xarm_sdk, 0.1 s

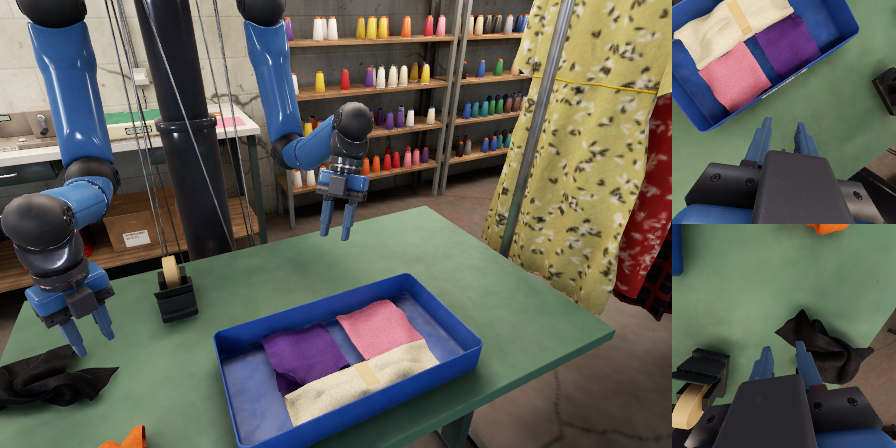R 543 -243 87, 0 0 -100, 47 -88 0, 33. L 516 211 161, 24 -30 -92, -68 -73 6, 34. Base. Camera 1115 -57 548, -79 36 -49, 42 91 -1
right.set_servo_cartesian([543.2, -242.7, 86.7, -180.0, 0.1, 28.1])
right.set_gripper_position(297)
left.set_servo_cartesian([516.3, 211.2, 161.4, 176.5, -22.5, -41.8])
left.set_gripper_position(307)
base.move(0.0, 0.0, 0.0)

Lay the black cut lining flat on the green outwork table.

right.set_servo_cartesian([544.3, -249.9, 73.3, -180.0, 0.1, 23.6])
left.set_servo_cartesian([516.3, 210.9, 161.7, 176.5, -22.5, -41.8])
base.move(0.0, 0.1, 0.0)
